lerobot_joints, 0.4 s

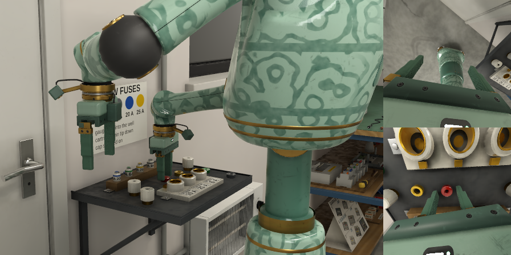R joints 8 14 -3 72 42 -95 36, 367 -330 922, 0 -1 -100, 16 99 -1, 44. L joints 49 33 -74 100 89 -106 97, 386 143 1096, 0 0 -100, 0 -100 0, 110. Torso joints 628. Base. Camera -5 1125 1369, 19 -96 -20, -98 -20 1
{"right_j1.pos": 7.8, "right_j2.pos": 13.5, "right_j3.pos": -2.9, "right_j4.pos": 71.9, "right_j5.pos": 42.2, "right_j6.pos": -95.1, "right_j7.pos": 36.4, "right_grip.pos": 40, "left_j1.pos": 49.1, "left_j2.pos": 33.2, "left_j3.pos": -74.5, "left_j4.pos": 100.4, "left_j5.pos": 89.0, "left_j6.pos": -106.0, "left_j7.pos": 96.9, "left_grip.pos": 100, "t1.pos": 627.7, "forward.pos": 0.0, "left.pos": 0.0, "turn_left.pos": 0.0}

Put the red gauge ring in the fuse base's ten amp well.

{"right_j1.pos": 8.1, "right_j2.pos": 13.6, "right_j3.pos": -3.3, "right_j4.pos": 70.3, "right_j5.pos": 41.6, "right_j6.pos": -93.4, "right_j7.pos": 35.7, "right_grip.pos": 16, "left_j1.pos": 49.1, "left_j2.pos": 33.2, "left_j3.pos": -74.5, "left_j4.pos": 100.4, "left_j5.pos": 89.0, "left_j6.pos": -106.0, "left_j7.pos": 96.9, "left_grip.pos": 100, "t1.pos": 627.7, "forward.pos": 0.0, "left.pos": 0.0, "turn_left.pos": 0.0}
